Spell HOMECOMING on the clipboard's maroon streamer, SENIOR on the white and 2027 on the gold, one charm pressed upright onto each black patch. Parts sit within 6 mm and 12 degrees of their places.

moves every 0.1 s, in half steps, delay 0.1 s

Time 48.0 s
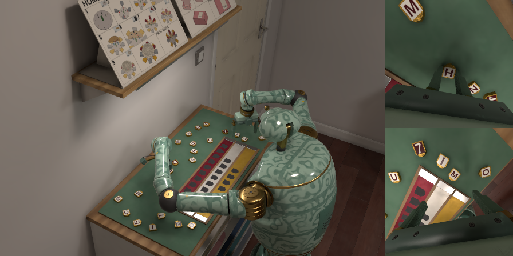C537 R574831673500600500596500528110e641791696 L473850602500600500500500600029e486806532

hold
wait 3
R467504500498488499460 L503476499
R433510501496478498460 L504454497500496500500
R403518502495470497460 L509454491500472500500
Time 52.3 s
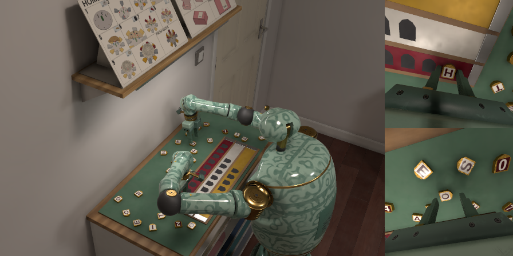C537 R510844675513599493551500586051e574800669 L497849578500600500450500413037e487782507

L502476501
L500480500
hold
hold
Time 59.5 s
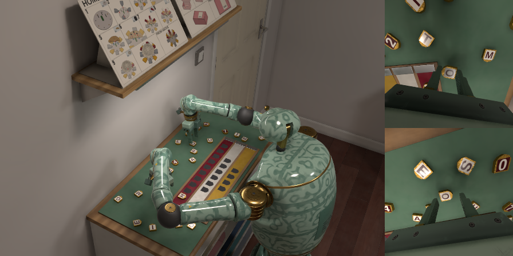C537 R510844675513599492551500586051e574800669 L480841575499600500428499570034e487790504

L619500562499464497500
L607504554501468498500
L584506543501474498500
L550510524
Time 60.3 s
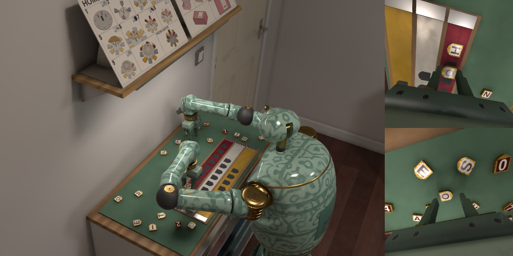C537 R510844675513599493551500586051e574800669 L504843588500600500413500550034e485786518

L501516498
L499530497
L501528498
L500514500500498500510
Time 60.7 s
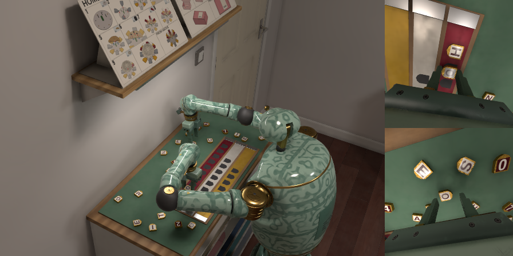C537 R510844675513599492551500586051e574800669 L503847588501600500413501550034e485789518

L502506501500498500509
hold
hold
L501496498
L501488498
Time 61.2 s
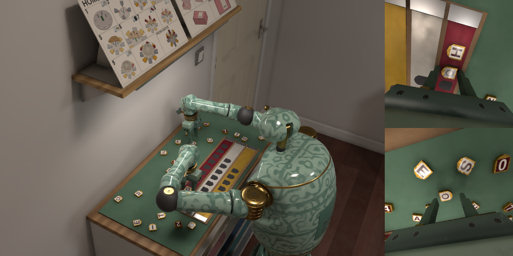C537 R510844675513599492551500586051e574800669 L504848588501600500413501549043e485790518

L501480498
L500482500
hold
hold
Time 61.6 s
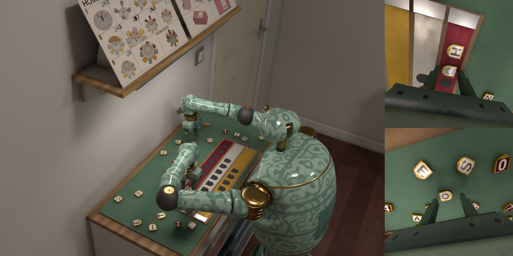C537 R510844675513599492551500586051e574800669 L503845588501600500413501549043e485788518

L503500499
L503500499500500500466
hold
hold
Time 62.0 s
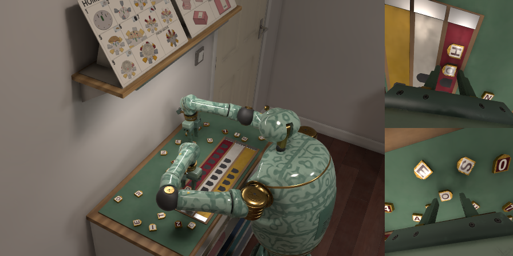C537 R510844675513599492551500586051e574800669 L504845588501600500413501549011e485788518

hold
hold
L500504500
L500510500
L501512498
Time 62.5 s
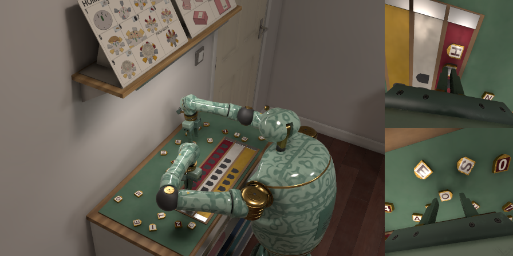C537 R510844675513599492551500586051e574800669 L503846588501600500413501549008e485789518

L501510498
L501510498
hold
hold
L501492498
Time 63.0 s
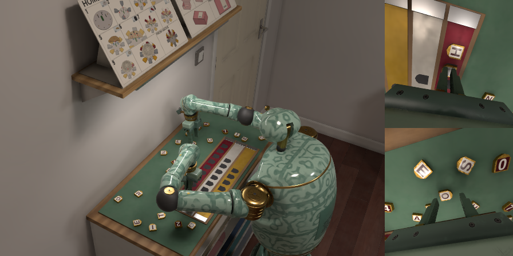C537 R510844675513599493551500586051e574800669 L503847588500600500413500549008e485789518

L496474498500496500540
L466464497500476500540
L431468491500452500536
L401484488500432500500
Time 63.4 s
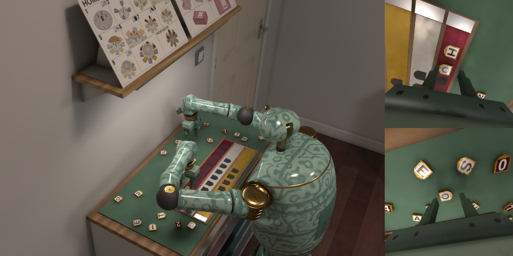C537 R510844675513599493551500586051e574800669 L496841587501600500406501533050e485785516

L387496485499422502500
L380498486499416502500
L380498486499416502500
L378498486499414502500
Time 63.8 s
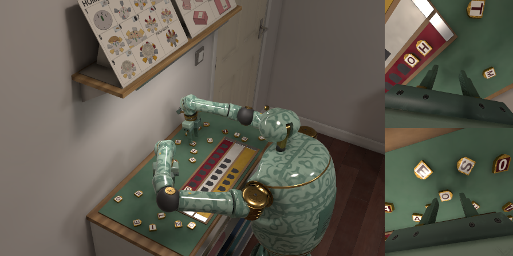C537 R510844675513599493551500586051e574800669 L472841584501600500403501475051e486784514

L383500486501418503500
L397506488501428503500
L418514491501442503500
L453516495499466502500
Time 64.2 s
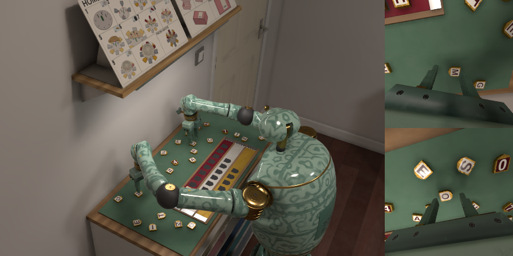C537 R510844675513599493551500586051e574800669 L450842582501600500429501430051e485784519

L483512498
hold
L502500501
hold
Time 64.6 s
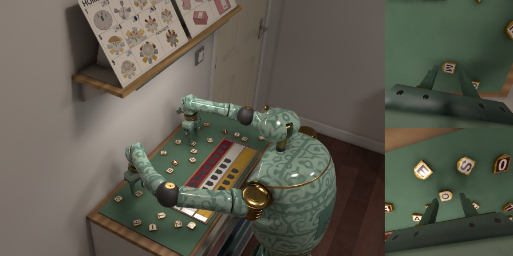C537 R510844675513599493551500586051e574800669 L448844581501600500433500426051e485785520

hold
L504514502502498501500
L505526503
L504528500500498500500
L502522501
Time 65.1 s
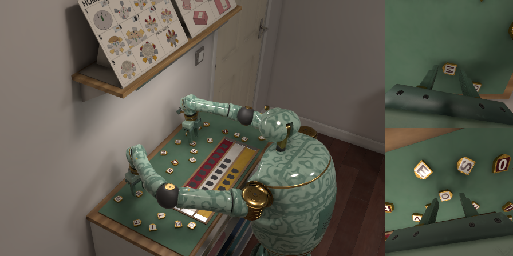C537 R510844675513599492551500586051e574800669 L448848582500600500433501425051e485787519

hold
hold
L501498498
L501500498500500500460
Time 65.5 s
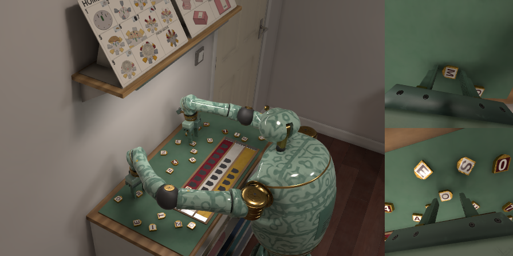C537 R510844675513599492551500586051e574800669 L448850582500600500434500425051e485788520

L501500498500500500460
L502498501500500500466
hold
hold
L501498498
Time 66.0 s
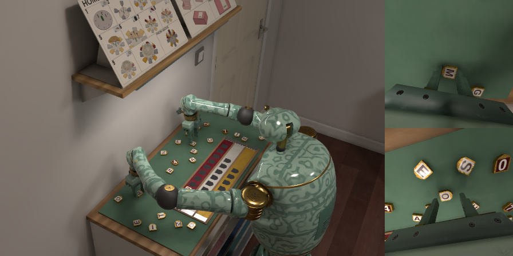C537 R510844675513599492551500586051e574800669 L448850582500600500434500425034e485788520

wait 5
R494486499498526499500 L501476498
R487474500498554499500 L508454502500504500500
R482476500499574497500 L541452511500524500500
R481490502497582496500 L579466520500550500500
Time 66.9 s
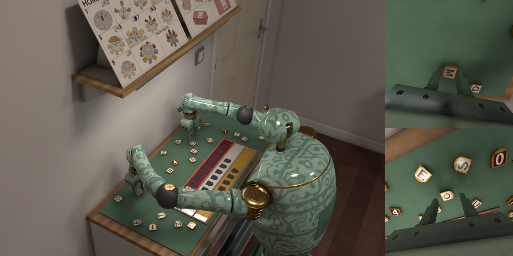C537 R508841675511599488571500570051e572796666 L450844582500600500432500427034e485785519

R477498502496586498500 L609482526500570500500
R476498504498586499500 L626492530498580499500
R477500502497588501500 L637498533499586497500
R479500503497586501500 L636500535499586497500
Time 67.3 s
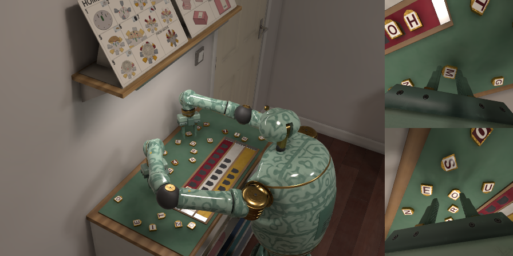C537 R503840676503598481599500515051e570794664 L472841588499600500405499470034e485784517

R479500503497588501500 L638500536499588497500
R477498502496588503500 L635500534501586498500
R477498502496588503500e523498527 L618502528501576498500
R479498503496588503500e522494524 L593506523499560497500
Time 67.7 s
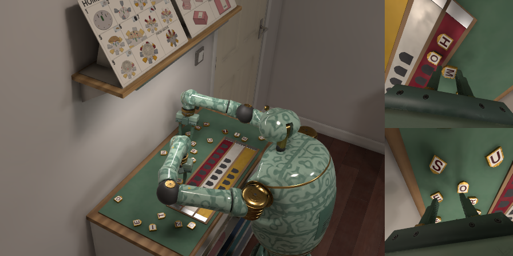C537 R498840677490598481588500453051e574795669 L500841595500600500405500530034e485785526

R478498500496588503500 L556510514499536497500
R478500500497586505500 L522510504
R477500502497588505500 L504508500
R477498502498586504500
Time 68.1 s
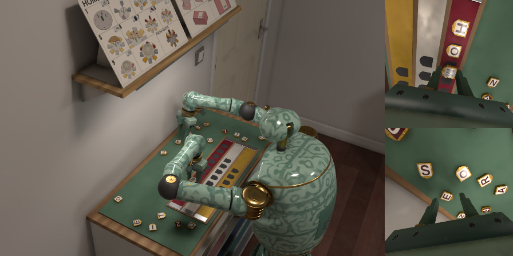C537 R493841677477597489543500410051e577794673 L510843598501600500413501550034e486786530

R481504502500576504500
R485512499500560504500
R491516500499536502500
R498512499
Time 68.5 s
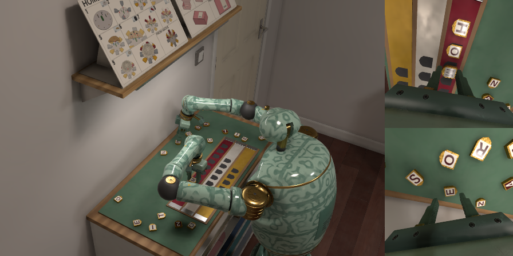C537 R489842677472596501494500400051e576794672 L510843598501600500413501550034e486787530

hold
hold
R500498500
hold
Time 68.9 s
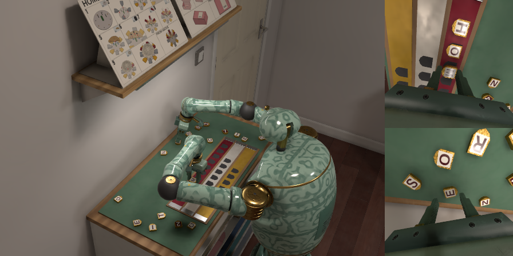C537 R489844677473596502492500400051e576794672 L510843598501600500413501550034e486787530

hold
L501514498
L499528497
L499528497
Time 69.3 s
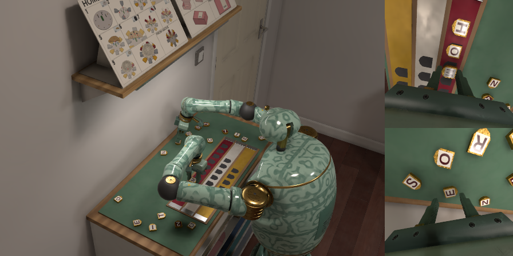C537 R489844677473596502492500400051e576794672 L509845598501600499413501550034e485788530

L501518498502500501510
L503508499502500501509
hold
hold
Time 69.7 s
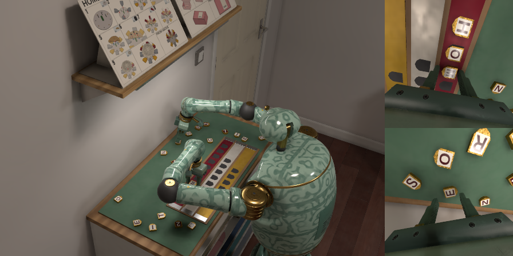C537 R489844677473596502492500400051e576794672 L509848598500600500413500550043e485790529

L500496500
L500486500
L500478500
L503482499
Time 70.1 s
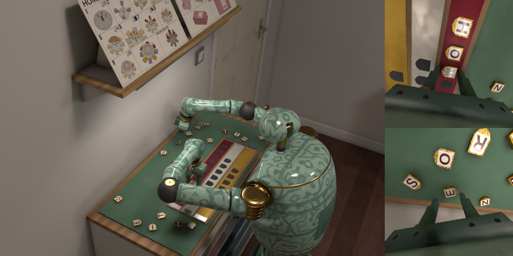C537 R489844678473596502492500400051e576794672 L509846598500600500413500550043e485789529

hold
hold
hold
L500498500500500500466
hold
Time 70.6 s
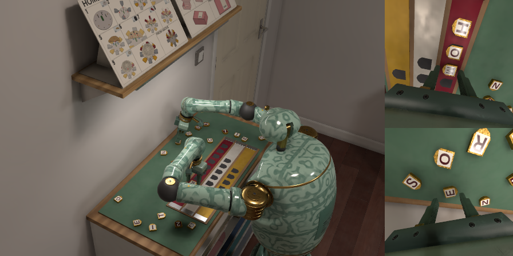C537 R489844678473596502492500400051e576794672 L509845598500600500413500550029e485788529

hold
L503500499
L503502499
L501508498
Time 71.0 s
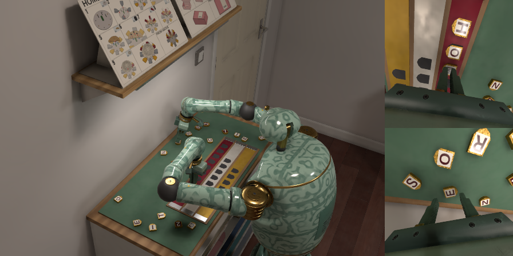C537 R489844678473596502492500400051e576794672 L509845598500600500413500550008e485788529

L500512500
L500512500
L500510500
hold
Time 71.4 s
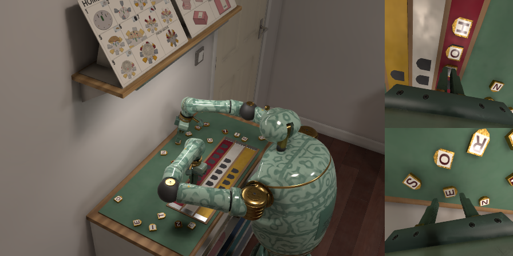C537 R489843677473596502492500400051e576794672 L509847598500600500413500550007e485789529

hold
R501502498
R499506497
R499510497
R498510495
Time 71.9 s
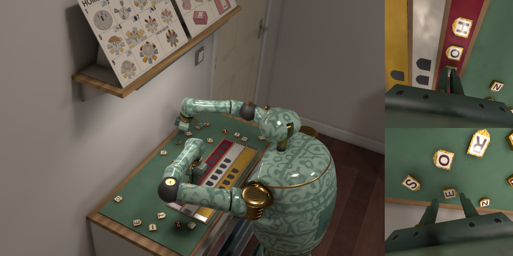C537 R489845677473596502492500400051e576795672 L509847598500600500413500550007e485789529

R498510495
R497510496
R499512497500502500500
R499510497e502498501
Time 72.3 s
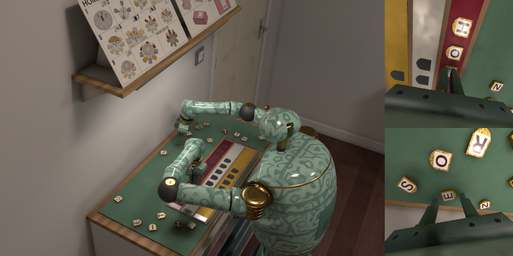C537 R489847676473596502492500400051e576796671 L509847598500600500413500550007e485789530

R501508498
R500506500
R500506500
R500506500
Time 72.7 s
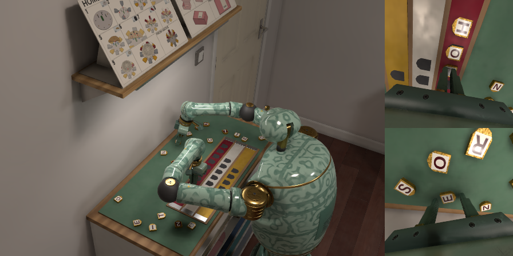C537 R489849676473596502491500400051e576796672 L509847598500600500413500550007e485789529

R500506500
R499506502
R500504500
R500504500
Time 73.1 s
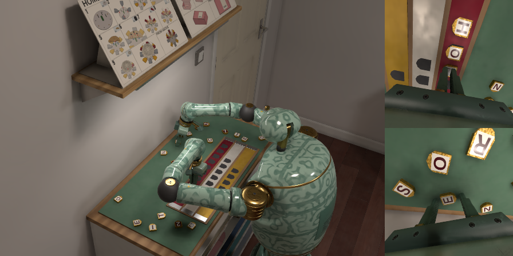C537 R489850676473596502491500400051e576797671 L509847598500600500413500550007e485789529

R500506500
R500508500
R500500500 L500500500
hold
hold
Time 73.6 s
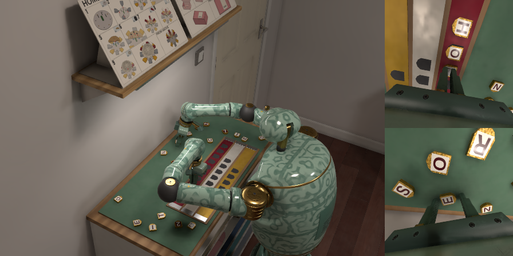C537 R489850676473596502491500400051e576797672 L509847598500600500413500550007e485789530

hold
L500500500
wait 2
R500496500
R500494500500500500460
R500494500502500501460
R501498498502500501466
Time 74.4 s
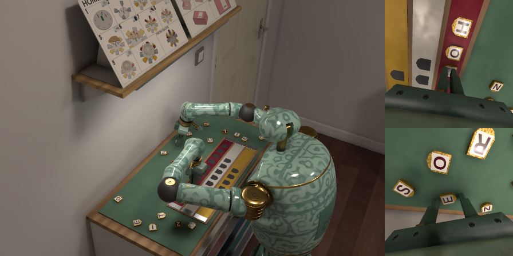C537 R489849676473596502491500400034e576796672 L509847598500600500413500550007e485789529

R500500500500500500500
hold
hold
hold
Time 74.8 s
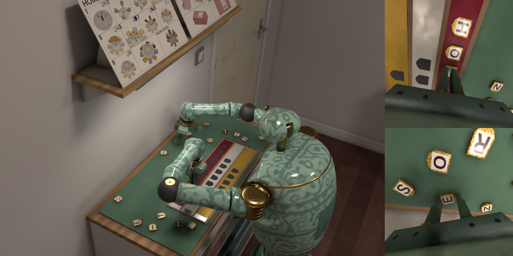C537 R489849676473596502491500400034e576796671 L509847598500600500413500550007e485789529

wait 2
R503476499 L500488500
R503454493500498500500 L501476494499496502540
R515450465500484500500 L501468461496472505500
R527464431500466500500 L501472420491446505500
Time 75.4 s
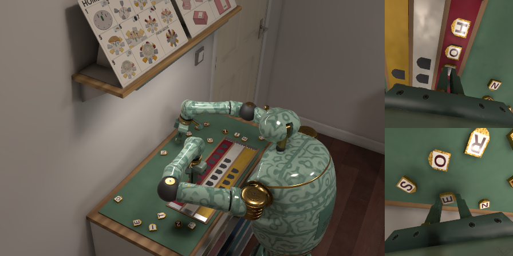C537 R489843675472596502493500400034e577793673 L509844597500600500412500547028e485785527

R538480403500452500500 L499482391487424505500
R546492387500444500500 L499492373481410502500
R549500379498442499500 L501498365481406498500
R547500379498442499500 L501500365482406496500
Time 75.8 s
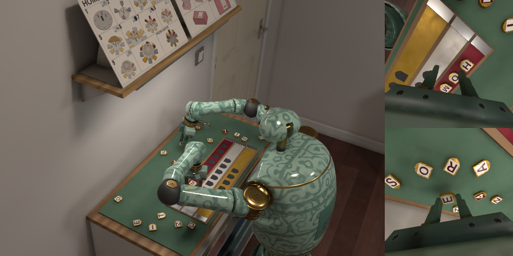C537 R497840655473596493527501404034e582793677 L509841574500599489400500493047e488777508

R548500377499440497500e495502496 L500500362481404493500
R548500377499440497500e489500490 L500500367482406491500
R547500379498442499500 L502506385485420490500
R546502382498444499500 L502514408489436490500
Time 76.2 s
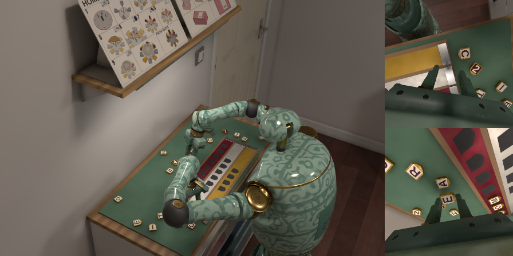C537 R507840629478596483564501423034e580794676 L509841546515597483426500433047e497780481

R541504397498450499500 L501514447494462495500
R533506418498460499500 L501512480
R521508452500476500500
R509510482 L502502501498500499500
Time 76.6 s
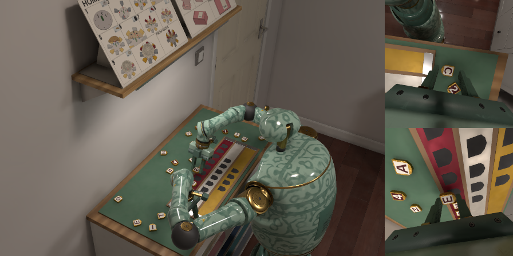C537 R514841610486596476585500448034e575796671 L509844537522596484443500418047e501785474

hold
hold
hold
R501516494
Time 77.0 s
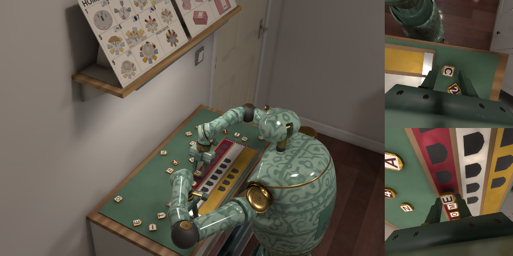C537 R515842609486596476586500450034e575796671 L509844537523596484443500418047e501785474

R503532488500498500500
R503530488
R503516495500500500510
R501506498500500500509
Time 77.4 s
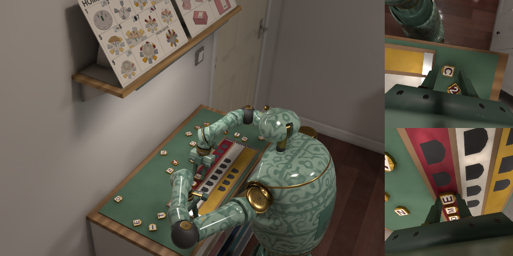C537 R515847607486596476587500450038e575800670 L509844537523596484443500418047e501785474

R502500501
R500488500
R500476500
R500480500
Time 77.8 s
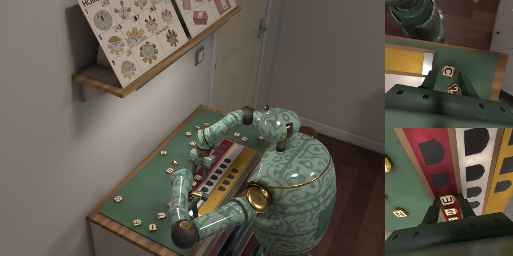C537 R515846607486596476587500450043e575798670 L509844537523596484443500418047e501785474

hold
hold
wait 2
R503498499500500500466
hold
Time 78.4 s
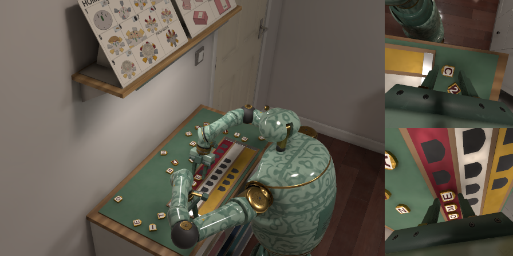C537 R515845607486596476587500450043e575798670 L509844537523596484443500418047e501785474

hold
R500500500
R500504500
R501508498
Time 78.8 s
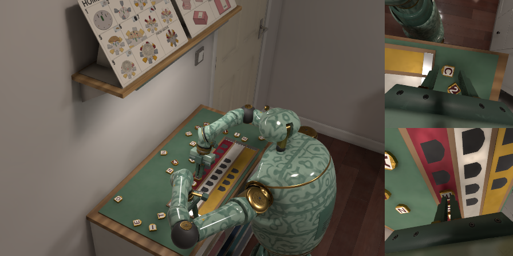C537 R515845607486596476587500450008e575798670 L509844537523596484443500418047e501785474

R501512498
R503512499
R502514501
hold
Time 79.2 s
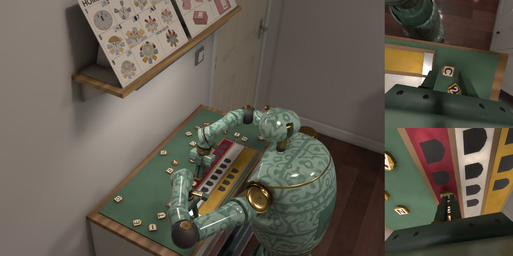C537 R515846607486596476587500450008e575799670 L509844537523596484443500418047e501785474

L500500500
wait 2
L499512502
L498526504500502500500
L498528504
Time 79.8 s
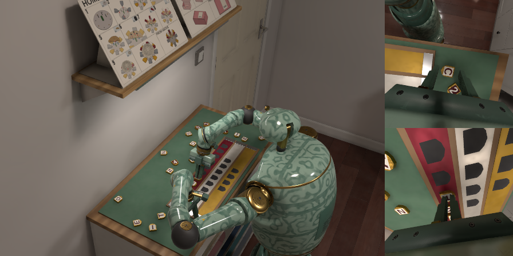C537 R515846607486596476587500450008e575799670 L509846537523596484443500418047e500785475

L497522501
L500512500
hold
hold
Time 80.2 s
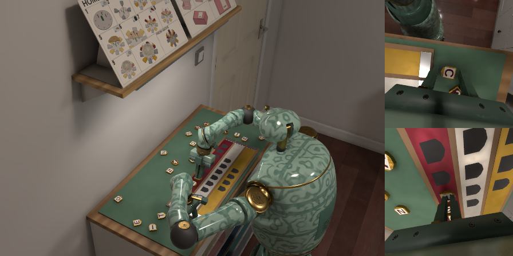C537 R515846607486596476587500450008e575799670 L509850537523596484443499418047e500786475

L500498500500500500460
L500498500500500500460
L500500500500500500463
hold
